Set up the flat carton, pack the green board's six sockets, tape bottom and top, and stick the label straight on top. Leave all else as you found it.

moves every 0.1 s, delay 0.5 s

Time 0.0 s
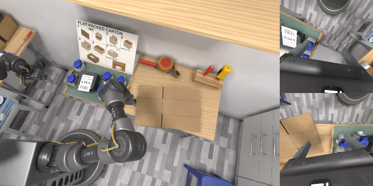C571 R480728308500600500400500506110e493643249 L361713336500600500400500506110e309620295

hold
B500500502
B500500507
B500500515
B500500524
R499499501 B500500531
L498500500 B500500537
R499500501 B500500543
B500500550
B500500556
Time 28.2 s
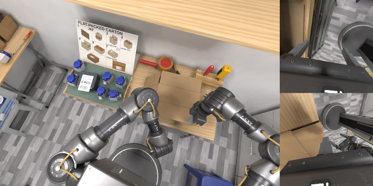C571 R570719282476594475477469408000e613634246 L527760265511596525477527407110e507661296

R533498501513494505500e529496469 L488480500489491499500
R537498501516493506517 L486477499487489498481
R537499502517493506500 L485475501486488498500
R534499504517493506506 L485476502486488498489
R530501505517493506500 L486477504486488498500
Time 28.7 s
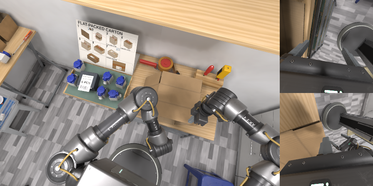C571 R574718282474594480480474406000e617633242 L526757265511597522481523405095e504659299

R527502506518493506506 L486478505485488498488
R523502506518493506500 L487480506486488498500
R521503506517492506506 L487481507486488498489e449494521
R518503507517493506500 L488482508486488497500
R515504508518493506506 L489483510486487497489
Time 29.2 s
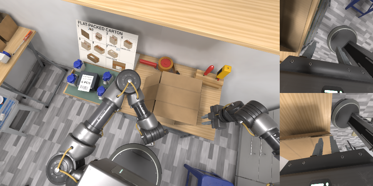C571 R594718284464593506495504400028e633636223 L518743265514599498504498400058e484652314

R513505508518493506500 L489485511487487497500
R511505509518493506506 L490485513487487497488
R508505509517493506500 L491487514487487497500
R506506509517493506506 L491489516487487496491
R505506510517493506500 L491491518488486496500
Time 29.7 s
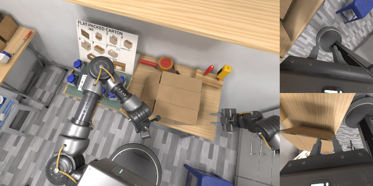C571 R603720288451583528506535406041e642644208 L512734270521595478525473407030e457650324

R503506510518493506503 L492491520488486496492
R501507510518493506500 L494493522489486496500
R500508510518493507500 L495495524489485496500
R499508510517493507500 L495497526490485495500
R498507510517493506500 L495499529491485495500
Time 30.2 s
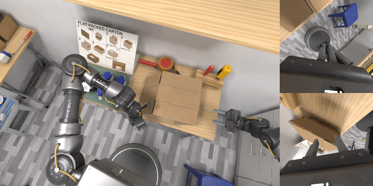C571 R607723293439566543512562423056e646655201 L507728278535587465543452424001e430654326

R497507510517493506500 L496501531491485495500
R497507510518493506500 L497504533492484495500
R496509510518493506500 L498506537493483494500e474511490
R495508510517493506500 L498508540493483494500
R495508510517493507500 L499512544494483495500
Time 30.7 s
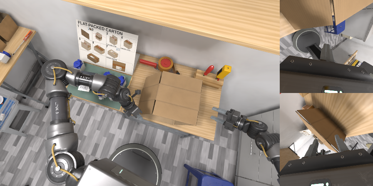C571 R607726298427546551513582444056e645667201 L504726290550577461555437445000e408660322

R495507510517492507500 L500515547496483495500
R495508510517492506500 L501518550497484495500
R496508510517493506500 L501519549498486495500
R496509510513495505500 L501518542500491497500
R497509509508497503500 L501514530501496499500
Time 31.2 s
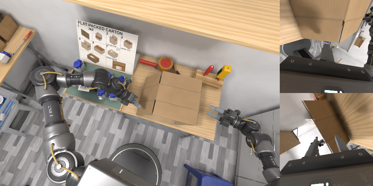C571 R605730303416521551508596474056e641682207 L503729309567567469560426471000e396666317

R498506506504499502500 L501507515
L500502505
L500499500500500500500
L500499499
hold
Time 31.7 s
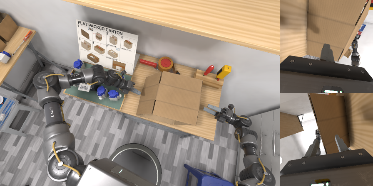C571 R603735308410501543500600499056e629697219 L503738332576562481560421485000e397673316

hold
R491506502 L512507497
R483512503 L522512494
R479512504 L524512493e520507507
R480507504 L518508495
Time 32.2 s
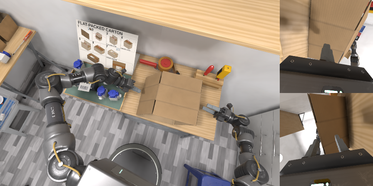C571 R602735308410500544500600500056e628699220 L503738333576562481560421485000e397673317

R481501504 L510502497
R482496503 L503498498
R482494504 L501496499
R482494504 L501496500
R482494505 L502497500
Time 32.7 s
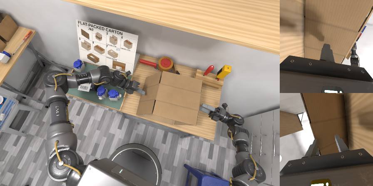C571 R595739310410500544500600500056e626701221 L512743331576562481560421485000e404676319

R483494505 L502497499
R484495504 L503497499
R485496503 L506497498
R487499503500500499500 L509498497
R488502503 L512500496
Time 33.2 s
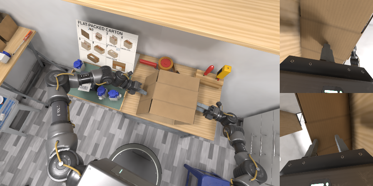C571 R585737312410500544500600500056e627700220 L513741331576562481560421485000e405676319

R490504503
L511501497
L511501497
hold
hold
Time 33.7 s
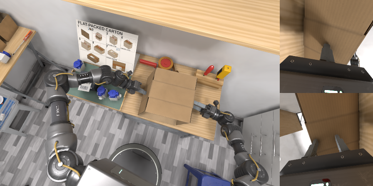C571 R581734313410498544499600501057e628699220 L513740330576562482561422485000e405675320

R493491503492500500500 L512487496492501497500
R493477505485500501500 L513474496484501495500
R497468505482500502500 L510468498480499495500
R496467503482500503500 L507467497480499494500
R495472501482500504500 L506471495480498494500
R496476501482500505500e507479500 L507475495480498495500
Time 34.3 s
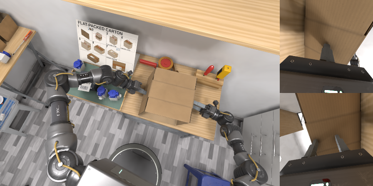C571 R581734313410498544498600500057e628699220 L513740330576562481560422486000e405675320

R498481501482500505500 L509479495480497495500
R498484501483500505500 L510482495480496495500
R498486499482501505500 L509485494480495496500
R497487499482501506500 L508486494480495496500
R497490498483501506500 L508488493481494497500
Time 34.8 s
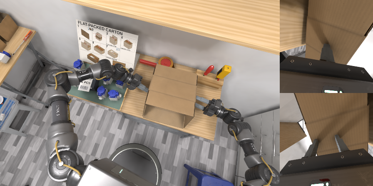C571 R582720314411507545492595469056e635686218 L515725330581546464553417515000e405675320

R498493498483501506500 L509490493481493498500
R499495497482501505500 L510493492481493499500
R499497497482501505500 L510495492481492499500
R498498497482501506500 L509496492481492500500
R498501497482501506500 L509497492481492500500e496515493
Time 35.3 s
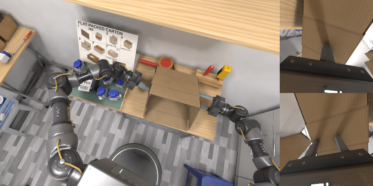C571 R584713313411515542484577439056e637680217 L517717328588525459545426551000e403683317

R498503497483501506500 L510500492482491501500
R498506497483501506500 L510503492482491503500
R498509497483501506500 L509506492482491503500
R497513497482501506500 L509509492482491503500
R497519497482501505500 L508515492482491504500
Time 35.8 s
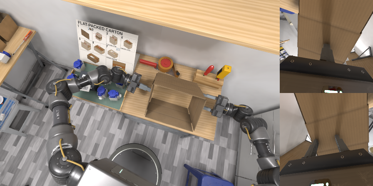C571 R586712311410520539477552418056e638677217 L520714326593512466535448578000e400691313

R497522497483501505500 L508518494483491505500
R497523499485501505500 L507519495484492505500
R496521501487501505500 L506517496487493505500
R495517502490501504500 L505515496490494504500
R494512502493501502500 L504513496493496503500
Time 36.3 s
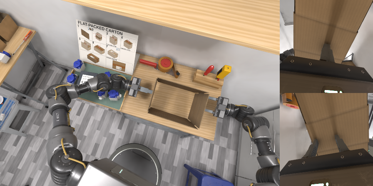C571 R588716309409523534472526407056e636677219 L522718323597508477524474593000e397698308

R494507502 L504509496
hold
hold
hold
R501500501 L498504498
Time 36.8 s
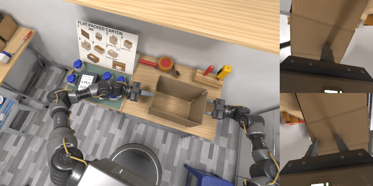C571 R589726308407524528471502404056e633680224 L522726323599511488513498599000e396703305

R508499499 L491502500
R513493497 L487494503
R516483495 L485484505
R515475494 L485475505
R514470495 L486470504
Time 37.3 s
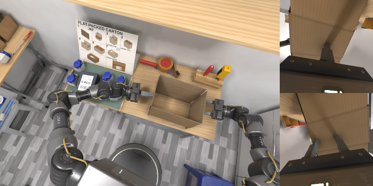C571 R589727307407524528471500404056e632680225 L522727322599511488512500599000e396704305

R514467496 L486468504
R513468496500500500481 L487469504500501501500
R504477494499500498500 L493477501501502504500
R496485493498500496463 L501485497502504507500
R490488491498500494500 L506488493502506510500e510478515
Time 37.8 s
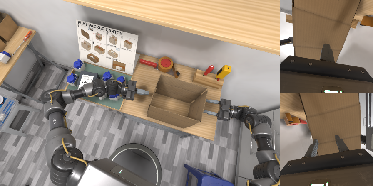C571 R596718305407525529470500405056e636675222 L515718324599512488512500599000e389697304

R488487489498500492470 L508487492503508513500e515475518
R487485487497500491500 L508485491503508515500e518473519
R487485487497500491500 L507485491503508515500
R489487490498500493500e505483490 L505487492503507512500
R492490493498500495500 L504489494503505509500
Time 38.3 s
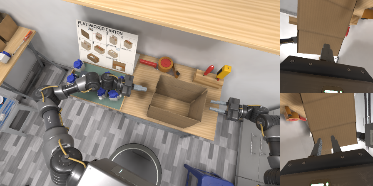C571 R597707302409530529470500405019e640667216 L513707324596521483517499599000e388688308

R495495496499499497500 L503495497
L501498499500501502500
R500500500500500500500 L500500500
hold
hold
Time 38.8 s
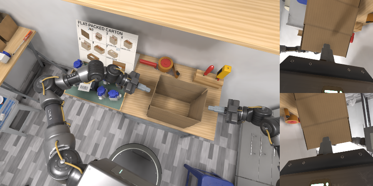C571 R591700297414543528470500405000e643659210 L516700320587542474529500596000e396676316

hold
hold
Le498491501
Le496483501
Le497478502
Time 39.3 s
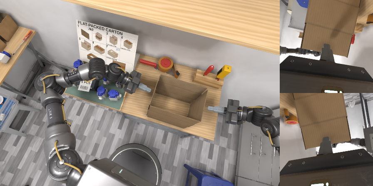C571 R591700297414544527470500405000e643658210 L516700320586544473530500595000e397675316

Le497477501
Le499478502
Le500479502
Le500479502
Le500478502
Le502478501
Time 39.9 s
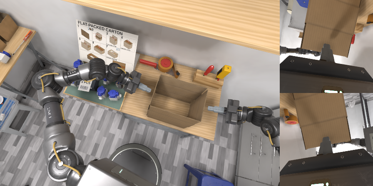C571 R591700297414544527470500405000e643659210 L516700320586544473530500595000e396667317

Le502479501
hold
hold
hold
hold
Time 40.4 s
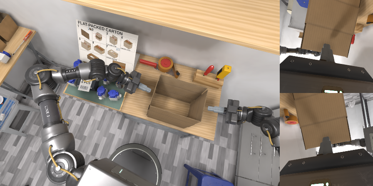C571 R591700297414544527470500405000e643658210 L516700320586544473530500595000e397656318

R489500506498500493500 L510500500502500506500
R479500512496500487500 L519500500504500513500
R475500513495500487500 L524499497505500513500
R477503510496500489500 L522502495504500511500e534479508
R474507508496500489500 L525507492504500511500e540479507
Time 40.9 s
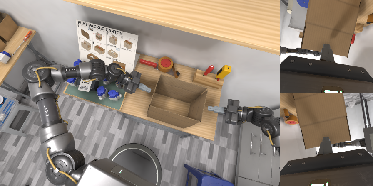C571 R591700297414544527470500405000e643658210 L516700320586544473530500595000e397653318

R472512508496500487500 L528512490505500513500
R474519508496500487500 L526518491505500514500
R478522508496499487500 L522521493504500513500
R483524506496500488500 L517524495504500512500
R487526504496500488500 L513527496504500512500
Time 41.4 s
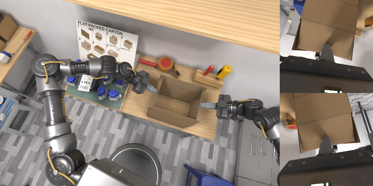C571 R578702302427564523470500405000e638651220 L528702318573564477530500595000e414643322

R493528502496500488500e486496519 L507528498504499512500
R498529500496500488500e485495518 L502529499504500512500
R504528499495500486500 L496528501505500514500
R508526497494500484500 L492527503505500516500
R512523496494500483500 L488523504505500517500
